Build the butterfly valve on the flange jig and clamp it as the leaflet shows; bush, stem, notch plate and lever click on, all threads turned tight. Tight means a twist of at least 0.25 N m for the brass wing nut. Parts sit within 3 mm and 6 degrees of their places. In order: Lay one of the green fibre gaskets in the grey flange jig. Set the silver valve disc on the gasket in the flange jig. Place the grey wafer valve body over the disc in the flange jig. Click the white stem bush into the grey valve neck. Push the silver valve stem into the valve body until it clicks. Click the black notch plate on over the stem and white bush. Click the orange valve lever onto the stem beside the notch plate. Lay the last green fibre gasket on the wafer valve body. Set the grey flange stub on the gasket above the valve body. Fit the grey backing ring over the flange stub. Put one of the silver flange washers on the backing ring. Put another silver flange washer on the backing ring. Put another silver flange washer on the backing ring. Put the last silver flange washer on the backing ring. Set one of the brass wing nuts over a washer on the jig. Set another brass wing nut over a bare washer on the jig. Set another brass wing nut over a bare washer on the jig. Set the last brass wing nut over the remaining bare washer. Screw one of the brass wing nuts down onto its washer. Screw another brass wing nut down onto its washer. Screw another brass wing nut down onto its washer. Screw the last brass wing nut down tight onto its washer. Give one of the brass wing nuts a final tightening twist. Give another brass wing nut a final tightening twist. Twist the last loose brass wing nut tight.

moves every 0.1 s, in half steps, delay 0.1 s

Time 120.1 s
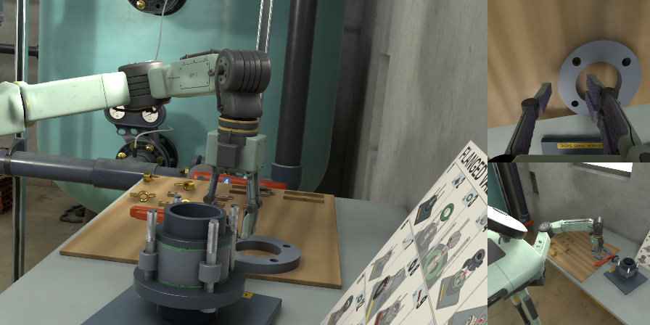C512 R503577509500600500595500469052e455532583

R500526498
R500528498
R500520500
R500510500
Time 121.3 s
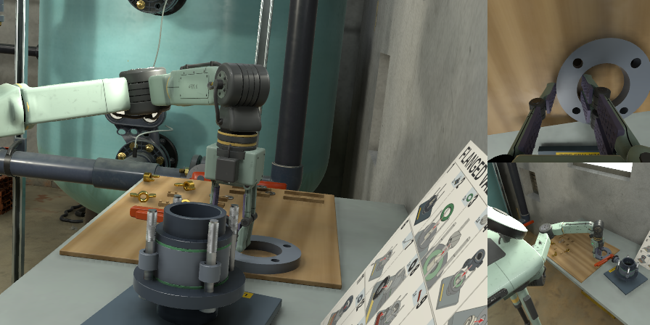C512 R503583508500600500595500469037e455535584

hold
hold
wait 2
R500474500
R498444499
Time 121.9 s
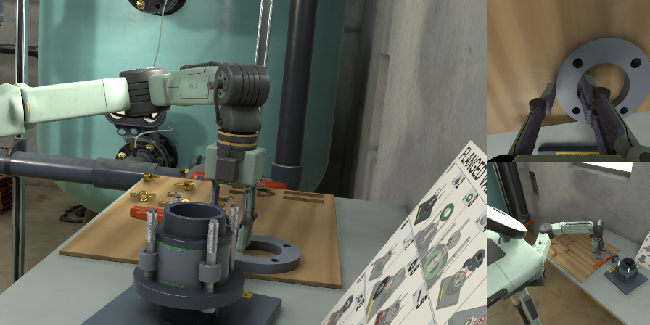C512 R503583508500600500595500469037e455535584

R495408487e496438484
R489386474e491406473
R482378453e496408458
R473388433e504428443
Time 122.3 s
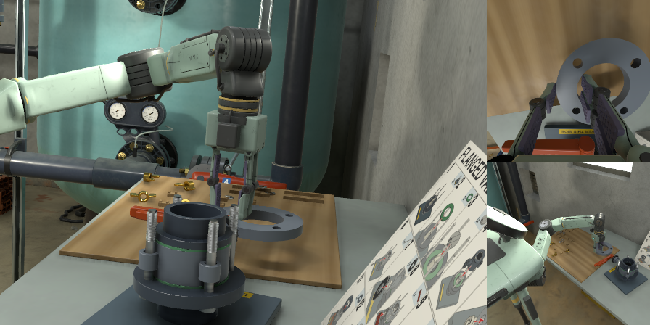C512 R502566506499600500595501469037e454523580

R466408414e512444431
R462424398e521464420
R457442387500498498500e523474412
R453460380e518476409
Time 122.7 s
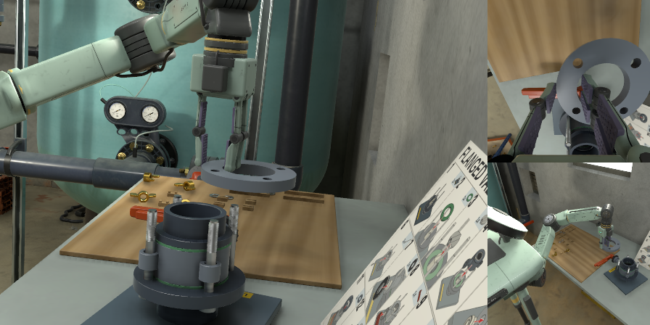C512 R495545488500600501595501469037e457510566

R450482376e515480405
R453500380e512488408
R459510395e509496419
R465514412498498500500e505500431
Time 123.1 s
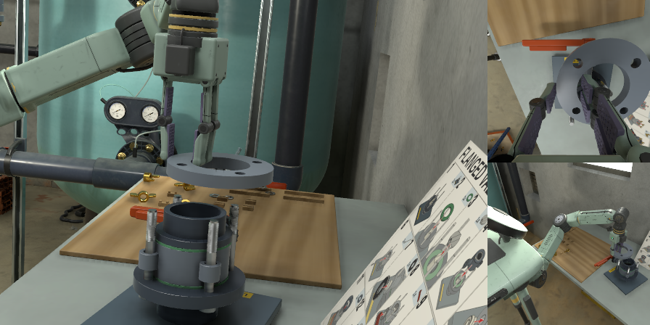C512 R485540463500600501595500470037e461506545

R480518445
R491520471
R498514492498500499500
hold
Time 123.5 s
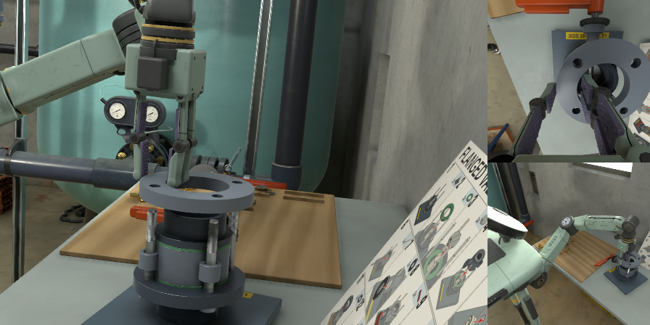C512 R480544449500600500596500471037e462507534

hold
hold
hold
R500510500
R499520502500502498500
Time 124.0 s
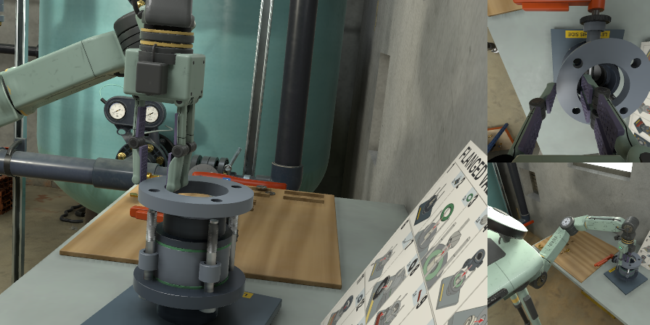C512 R479545449500600500596500471037e462508535

R499526502
R500522500
R500512500
R500504500
